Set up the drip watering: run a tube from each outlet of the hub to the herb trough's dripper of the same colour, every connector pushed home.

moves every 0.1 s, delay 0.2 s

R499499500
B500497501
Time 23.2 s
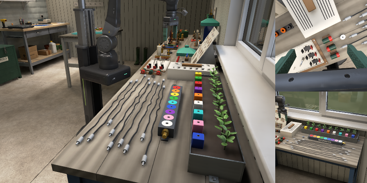C523 R551546568500600500440500420110e474453606

B501491505
B502481510
B503471515
R498500498 B504461520
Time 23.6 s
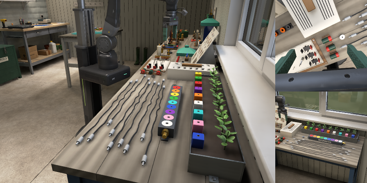C523 R550546567500600500441500419110e472453603

B504453524
B505447527
B506441530
B508436533
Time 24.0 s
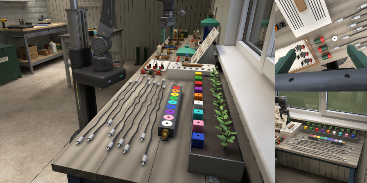C523 R543546558500600500446500416110e464453589

B508433535
B508431536
B508430536
B508430536
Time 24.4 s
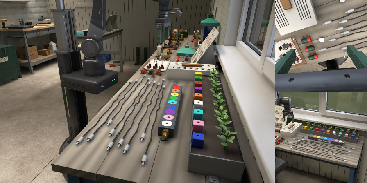C523 R536546544500600500455500411110e453453567

B508433535
B507437533
B506442530
B505447527
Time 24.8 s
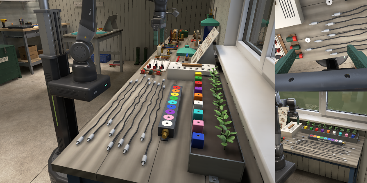C523 R529546529500600500465500406110e444453544

B505454524
B504463520
B503472515
B502481510
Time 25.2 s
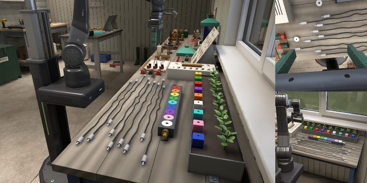C523 R525546519500600500472500404110e440453528

B501490505
hold
hold
hold
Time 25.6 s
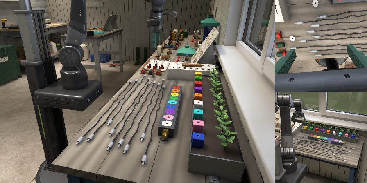C523 R524546516500600500474500404110e439453523

hold
hold
R489493488500500500460
R478486476500500500460
R469480466500499500460
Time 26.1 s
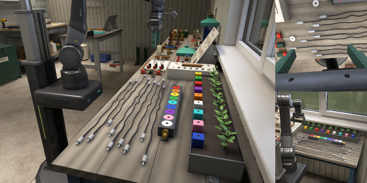C523 R524546516500600500474500404110e437453523

R466479461
R464477458500499501460
R463477457500499502460
R463477457500499502460
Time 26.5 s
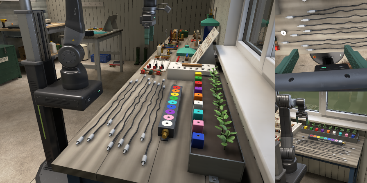C523 R511538502500600500475500403076e423451520

R463477457500498501472
R463476457500498501500
R463476458
R466478461499499501500
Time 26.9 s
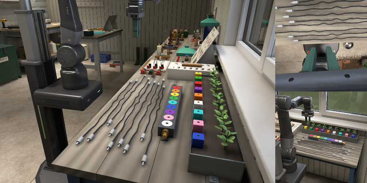C523 R495529484499600501477501403020e413450520

R470481465
R475484471499499501500
R480487476
R489492486
